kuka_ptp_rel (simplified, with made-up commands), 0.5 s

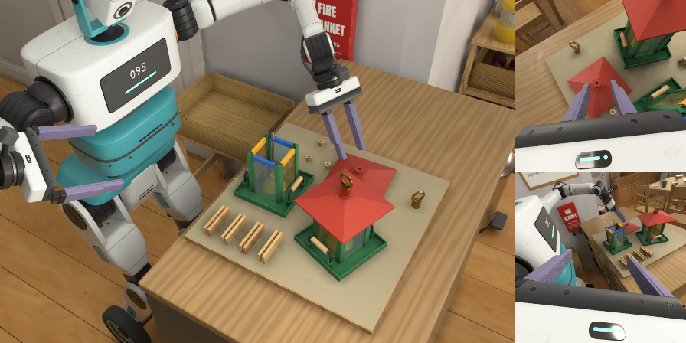R joints -7 53 56 137 -44 91 -3, 256 -216 1145, 23 88 -41, 86 -38 -33, 128. L joints 105 59 -105 106 -100 55 31, 577 246 974, 52 -20 -83, -35 -93 0, 48. Torso joints 347. Base. Camera 1001 -635 1878, -45 54 -71, 80 60 -5

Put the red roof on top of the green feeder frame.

L: PTP_REL {A1 -1.78, A2 -2.64, A3 -1.23, A4 -2.24, A5 -4.17, A6 -0.74, A7 6.95}
